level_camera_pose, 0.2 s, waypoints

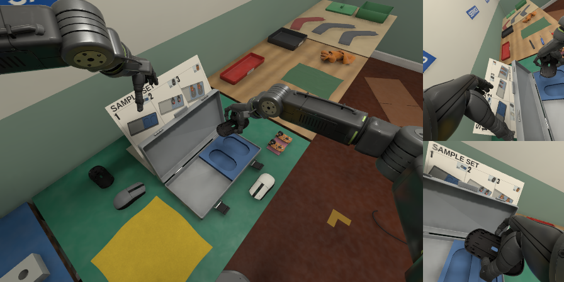R 68 503 455, -26 96 -13, -44 0 90, 33, tips 14 8 96, 13 69 95, 6 38 53, -8 36 47, -19 35 43. L -156 305 382, 0 100 0, -15 0 -99, 81, tips 13 10 103, 18 -89 104, 3 -90 105, -11 -90 102, -24 -88 86. Base. Head 0 52. Camera 682, 0 79 61, 100 0 0
R517626364474596487456500590033t500500500i500500500m500500500r500500500l500500500 L461576346500600500485500401081t500500500i500500500m500500500r500500500l500500500 B500500500 E500500

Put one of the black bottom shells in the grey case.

R518630366468594491474500596018t499506499i501494499 E499500
